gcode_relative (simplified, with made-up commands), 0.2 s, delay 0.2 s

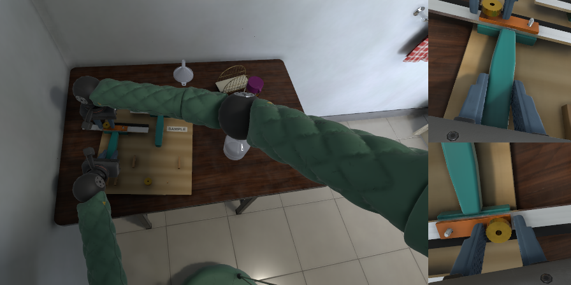R 905 59 50, 0 0 -100, 44 90 0, 34. L 795 92 29, 69 -44 -57, -53 -85 0, 28. Base. Camera 307 61 906, 34 -34 -88, -53 -84 12

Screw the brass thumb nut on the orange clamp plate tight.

T1 G91 G1 X0.0 Y0.5 Z0.8 A-0.1 B-0.1 C23.8 S0.0
T2 G91 G1 X0.0 Y0.0 Z0.0 A0.0 B0.0 C0.0 S0.2
